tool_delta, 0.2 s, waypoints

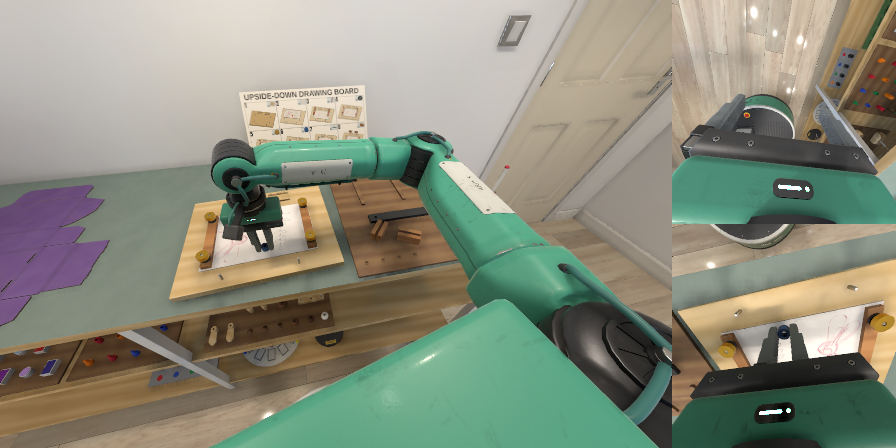R -166 410 330, 1 100 0, -98 1 -21, 17. L -610 443 -182, 1 100 0, -21 0 98, 110. Base. Head -23 46. Camera 486, 0 72 70, 100 0 0

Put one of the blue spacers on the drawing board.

R517553500500500500483 L500500500500500501500 B500500500 E504500
